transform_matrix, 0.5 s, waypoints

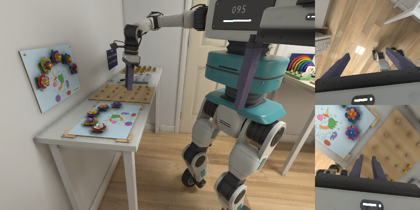R 404 -362 75, 12 -4 -99, -12 -99 3, 31. L 385 275 217, 0 0 -100, 0 -100 0, 128. Base. Camera 686 353 352, -49 -75 -45, -84 54 2
right matrix: 0.986 -0.118 0.118 0.404 -0.114 -0.993 -0.044 -0.362 0.123 0.030 -0.992 0.075; gripper: 0.031
left matrix: 1.000 0.001 0.000 0.385 0.001 -1.000 -0.001 0.275 0.000 0.001 -1.000 0.217; gripper: 0.128
base: 0.000 0.000 0.000

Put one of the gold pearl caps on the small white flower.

right matrix: 0.868 -0.495 0.025 0.284 -0.495 -0.869 -0.015 -0.442 0.029 0.000 -1.000 0.074; gripper: 0.023
left matrix: 1.000 0.001 0.001 0.385 0.001 -1.000 0.000 0.275 0.001 0.000 -1.000 0.217
